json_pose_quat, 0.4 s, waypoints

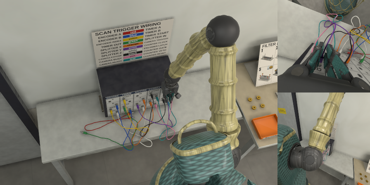R 505 -362 208, 0 0 -100, 41 91 0, 11. Base. Camera 11 340 1729, 36 -34 -87, -65 -76 3
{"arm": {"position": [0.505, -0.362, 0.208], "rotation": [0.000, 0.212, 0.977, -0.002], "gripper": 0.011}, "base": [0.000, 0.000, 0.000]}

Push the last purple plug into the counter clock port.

{"arm": {"position": [0.513, -0.366, 0.207], "rotation": [0.009, 0.213, 0.977, -0.004], "gripper": 0.000}}
